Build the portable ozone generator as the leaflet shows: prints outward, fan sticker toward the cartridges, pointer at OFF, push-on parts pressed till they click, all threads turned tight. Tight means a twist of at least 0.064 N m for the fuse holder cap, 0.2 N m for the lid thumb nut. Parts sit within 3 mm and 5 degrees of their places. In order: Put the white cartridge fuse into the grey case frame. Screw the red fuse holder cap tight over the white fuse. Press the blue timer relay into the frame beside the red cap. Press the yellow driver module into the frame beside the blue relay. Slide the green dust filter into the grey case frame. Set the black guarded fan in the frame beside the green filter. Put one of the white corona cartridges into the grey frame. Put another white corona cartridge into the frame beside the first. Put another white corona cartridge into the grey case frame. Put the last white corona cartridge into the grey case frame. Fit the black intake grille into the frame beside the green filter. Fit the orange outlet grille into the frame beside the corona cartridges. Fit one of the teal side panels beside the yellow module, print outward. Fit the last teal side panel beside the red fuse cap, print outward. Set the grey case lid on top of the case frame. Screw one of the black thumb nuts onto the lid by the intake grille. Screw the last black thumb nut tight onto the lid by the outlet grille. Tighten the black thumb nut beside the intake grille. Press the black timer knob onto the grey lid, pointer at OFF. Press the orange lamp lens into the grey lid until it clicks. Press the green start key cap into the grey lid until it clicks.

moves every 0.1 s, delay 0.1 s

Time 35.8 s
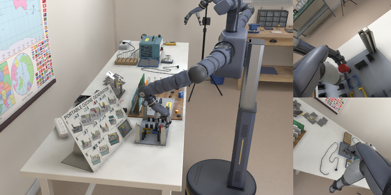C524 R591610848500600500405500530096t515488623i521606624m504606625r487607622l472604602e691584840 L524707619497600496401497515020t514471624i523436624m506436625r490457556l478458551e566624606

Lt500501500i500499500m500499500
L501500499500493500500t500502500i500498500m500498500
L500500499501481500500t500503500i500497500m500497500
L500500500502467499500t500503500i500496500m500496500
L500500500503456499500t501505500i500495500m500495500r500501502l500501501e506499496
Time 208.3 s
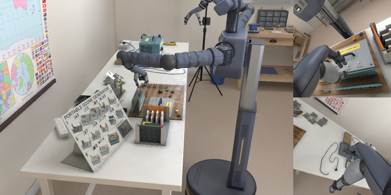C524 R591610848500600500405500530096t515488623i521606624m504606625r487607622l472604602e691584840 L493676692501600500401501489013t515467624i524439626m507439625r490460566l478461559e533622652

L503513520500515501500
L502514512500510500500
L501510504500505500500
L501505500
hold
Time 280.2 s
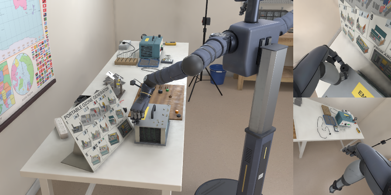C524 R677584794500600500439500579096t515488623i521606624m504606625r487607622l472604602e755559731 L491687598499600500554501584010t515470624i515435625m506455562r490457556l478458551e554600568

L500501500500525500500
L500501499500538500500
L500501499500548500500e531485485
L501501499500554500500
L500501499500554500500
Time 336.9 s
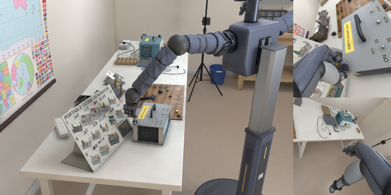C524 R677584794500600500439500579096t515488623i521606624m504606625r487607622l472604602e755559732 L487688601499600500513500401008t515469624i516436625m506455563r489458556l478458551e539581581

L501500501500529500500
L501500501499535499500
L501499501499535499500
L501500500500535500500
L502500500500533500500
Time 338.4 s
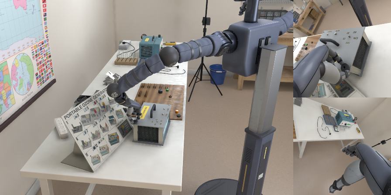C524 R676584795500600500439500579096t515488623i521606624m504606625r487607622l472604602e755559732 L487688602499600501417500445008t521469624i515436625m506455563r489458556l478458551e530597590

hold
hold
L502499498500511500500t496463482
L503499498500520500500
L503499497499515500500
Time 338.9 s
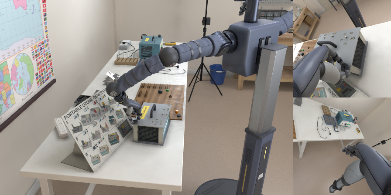C524 R677584795500600500439500579096t515488623i521606624m504606625r487607622l472604602e755559732 L487688602499600501411500454008t521469624i515436625m506455563r490457556l478458551e529598591

L503499495
L503499494499501500500t503465483i507536480
L503499493t503466484i507536481
Lt503467484i507535482
Lt502474490i505527488
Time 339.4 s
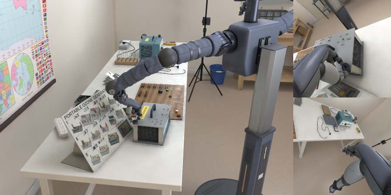C524 R677585795500600500439500579096t515488623i521606624m504606625r487607622l472604602e755559732 L487688603500600501406500466006t514468623i515438625m506455563r490457556l478458551e528599592

Lt501491497i502510497
Lt500501500i500499500
L502499494t500502500i500498500
Lt500502500i500497500
R501499498 Lt501502500i500497500
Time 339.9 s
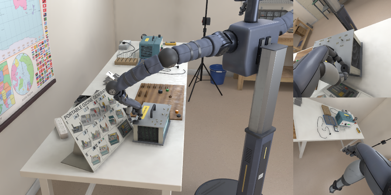C524 R677584795500600500438500579096t515488623i521606624m504606625r487607622l472604602e755559732 L488688602500600500406500467012t513472624i515435625m506455563r490457556l478458551e529599592

L500500500t502508500i500492500m500501505r500501502l501502503
Lt502509500i500493500m500501506r500502506l500501503
L500500502t501506500i500496500m500500506r500501504l500501504
Lt501501500m500500506l500501502
L500500500500499500500m500500506r500500502l501502504
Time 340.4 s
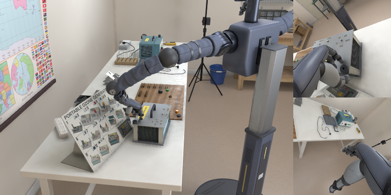C524 R677584794500600500438500579096t515488623i521606624m504606625r487607622l472604602e755559732 L488688602500600500406500467023t515480624i515427625m506456569r490459561l478459555e529599592

L500500499500493500500
L500500499500486500500r500500502l501501504
L500500499500482500500r500500502l500500502
L500500499500483500500r500500502
L500499500501489500500r500500502
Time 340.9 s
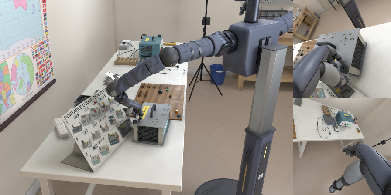C524 R677584794500600500439500579096t515488623i521606624m504606625r487607622l472604602e755559732 L488688601500600500415500448022t515479624i515428625m506456574r490459564l478461559e529598591

hold
L500500500r500501501
Lr500501501
Lt500497501i500504500
Lt500489500i501512500
L500500500t500489500
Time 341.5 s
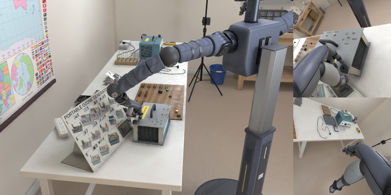C524 R677584794500600500439500579096t515488623i521606624m504606625r487607622l472604602e755559732 L488688601500600501418500443020t515478624i515429625m506456574r490460566l478461559e530597590

Lt500496499i500504499
Lt501486495i502515494m500500498r500499498l501500499
Lt503471488i505530486m500500497r500500497l501500497
Lt504462482i507537480
Lt504464483i507536481m500500497r500500497
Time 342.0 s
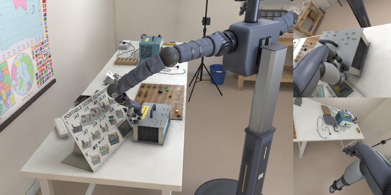C524 R677584794500600500439500579096t515488623i521606624m504606625r487607622l472604602e755559732 L488688601500600500418500443009t516470623i516436625m507456572r490460564l479461558e530597590

Lt504464483i507537481m500500497r500500497l501499497
Lm500500497
Lm500500497r500500497
Lm500500497r500499497l500500498
hold
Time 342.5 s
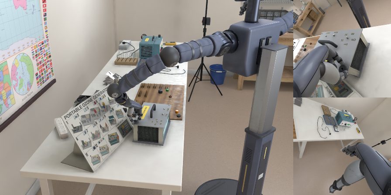C524 R677584794500600500439500579096t515488623i521606624m504606625r487607622l472604602e755559732 L488688601500600500418500443006t516468623i516438624m507456568r490460560l479460554e530597590

Lm500500497r500499497l500500498
hold
L498499503500501501500
L498499502500507501500m500499498r500499499l500499499
L498499501500513500500
L498499501500516500500
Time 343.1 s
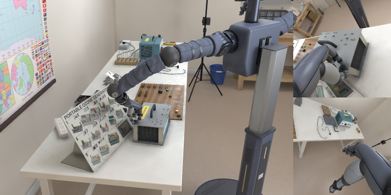C524 R677584794500600500439500579096t515488623i521606624m504606625r487607622l472604602e755559732 L488688601499600500416500446006t516468623i516438624m507456564r490459557l479460552e530597590

L498499502501515501500t502466483i506534482r499498499l500499500
L498500501500510500500
L499500501500504500500
Lt499468484i507535481
hold
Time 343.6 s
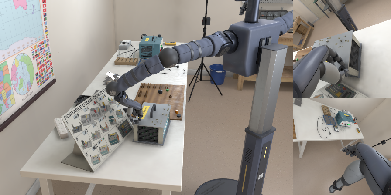C524 R677584794500600500439500579096t515488623i521606624m504606625r487607622l472604602e755559732 L488688600500600500407500464003t520465623i516438624m507455563r490457556l478458551e529599591

L498499503500501500500
L498499502500505500500
L498500502501509501500t497469484
L498499501501512501500
L497499505501511501500t501473485i506529483
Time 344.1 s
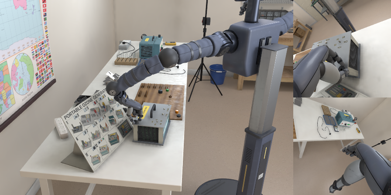C524 R677584794500600500439500579096t515488623i521606624m504606625r487607622l472604602e755559732 L489688599500600499404500471000t520458620i517446622m507455563r490457556l478458551e529599592

L497499505500507500500t500481491i505526485
Lt495515507i498491503m499501512r501503510l501503509
Lt496502503i501504499m500501510r501503509l501502507
Lt497492497i503516493m500501505r500501504l501501503
Li503517492m500500498r500500498l500499498
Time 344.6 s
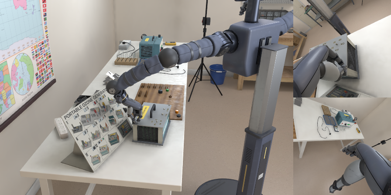C524 R677584794500600500439500579096t515488623i521606624m504606625r487607622l472604602e755559732 L489688599500600500402500481000t521452620i517445623m506457571r490459563l479461557e529599592

L498502504t496499499i500509496r500500498l500500498
Lt493515504i494495500m500500502r500500502l500500502
Lt493526505i494484501m500500505r500499503l501501503
Lt492529505i496482502r500499503
Lt491529504i497485502r500500502l500500502
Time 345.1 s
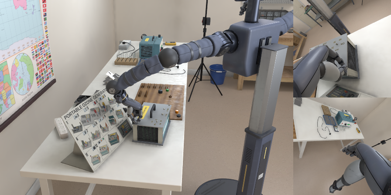C524 R677584794500600500439500579096t515488623i521606624m504606625r487607622l472604602e755559732 L489687599500600500402500481000t521457620i517441624m506457572r490459563l479461558e528599592

Lt494517501i499494501
Lt499503500i500499500l500500501
L501499499t501496500r500501501
hold
R500500500 L500500499500499500500
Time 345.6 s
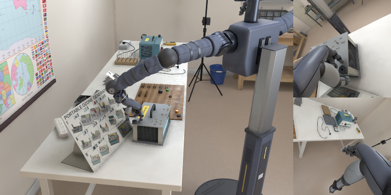C524 R677584794500600500439500579096t515488623i521606624m504606625r487607622l472604602e755559732 L488688600500600500402500481025t514482624i515428625m506457574r490459566l479461560e528600592

L499500501500494500500
R500500500 L499500503500488500500t501499500
R500500500 L499500502500485500500
L500500501500485500500
L500500500500485500500
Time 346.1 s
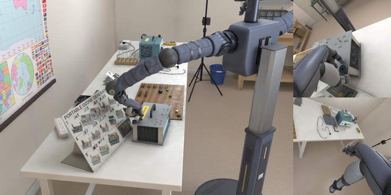C524 R677584794500600500439500579096t515488623i521606624m504606625r487607622l472604602e755559732 L488688601500600500406500467022t515479624i515428625m506457574r490460566l479461560e529599592

L500500500500485500500
L499500501500485500500
L499500502500486500500
L499500501500491500500
hold
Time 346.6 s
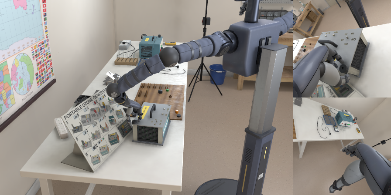C524 R677584794500600500439500579096t515488623i521606624m504606625r487607622l472604602e755559732 L487688601500600500418500442022t515479624i515428625m506457574r490460566l479461560e529597590

hold
hold
L500500501t500492500i500508500
L500501502t500488500i500512500
Lt500489500i500512500
Lt500496499i500506499
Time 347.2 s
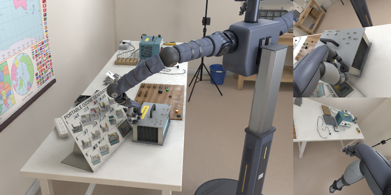C524 R677584794500600500439500579096t515488623i521606624m504606625r487607622l472604602e755559732 L487688602500600500420500440012t515472625i515434626m506457574r490460566l479461560e530597590

Lt502481493i503518493m500500498r500500498l500500498
Lt504467485i506532484m500500497r500500497
Lt504461481i507537480l501500497
Lt503463482m500500497r500500497
Lt502462481i507538480m500500497r500500497l501499497
